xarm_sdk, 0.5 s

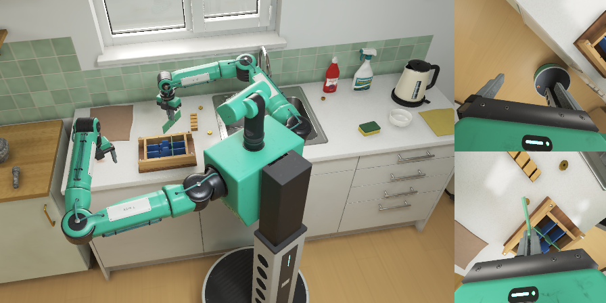R 647 5 164, -1 -1 -100, -92 -38 1, 3. L 465 444 256, 0 0 -100, 0 -100 0, 110. Base. Camera -728 727 1408, 57 -44 -70, -63 -78 -2
right.set_servo_cartesian([647.4, 4.8, 164.4, 179.5, -0.4, -67.5])
right.set_gripper_position(25)
left.set_servo_cartesian([465.0, 443.5, 256.2, 180.0, 0.0, 0.3])
left.set_gripper_position(850)
base.move(0.0, 0.0, 0.0)

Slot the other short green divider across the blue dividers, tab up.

right.set_servo_cartesian([605.3, 106.9, 155.3, 179.9, -0.2, -33.4])
right.set_gripper_position(2)
left.set_servo_cartesian([464.9, 443.8, 256.1, 180.0, 0.1, 0.3])
